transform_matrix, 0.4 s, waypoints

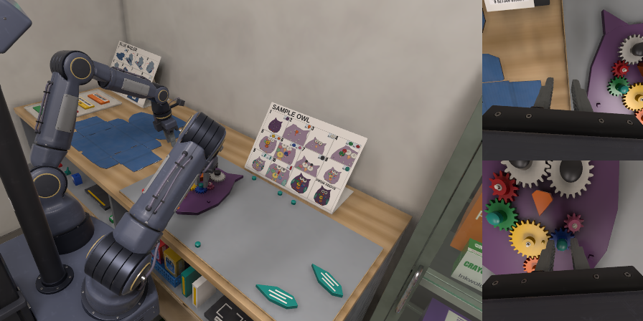R 509 25 62, 1 0 -100, 35 -94 0, 25. L 562 266 112, 21 -4 -98, -17 -99 0, 29. Base. Camera -141 -694 799, 65 53 -55, 67 -74 7
right matrix: 0.938 0.347 0.012 0.509 0.347 -0.938 0.000 0.025 0.011 0.004 -1.000 0.062; gripper: 0.025
left matrix: 0.963 -0.172 0.206 0.562 -0.167 -0.985 -0.039 0.266 0.209 0.003 -0.978 0.112; gripper: 0.029
base: 0.000 0.000 0.000

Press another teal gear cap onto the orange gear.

right matrix: 0.938 0.347 0.010 0.495 0.347 -0.938 -0.002 0.011 0.008 0.005 -1.000 0.086; gripper: 0.029
left matrix: 0.963 -0.172 0.205 0.562 -0.167 -0.985 -0.038 0.266 0.209 0.002 -0.978 0.112
